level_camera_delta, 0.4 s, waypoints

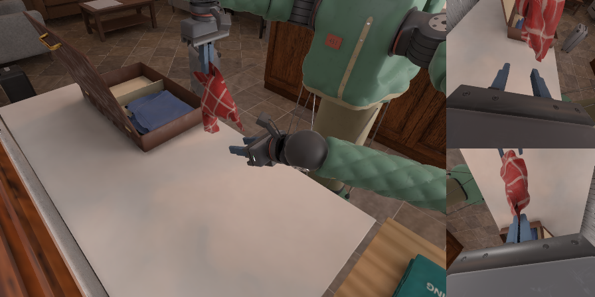R -38 310 652, 0 100 0, -73 0 -69, 2. L 54 485 551, -60 49 63, 72 1 69, 44. Base. Camera 736, 1 67 74, 100 -1 0

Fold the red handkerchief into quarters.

R501499501500500500498 L521511490511498510502 B500500500
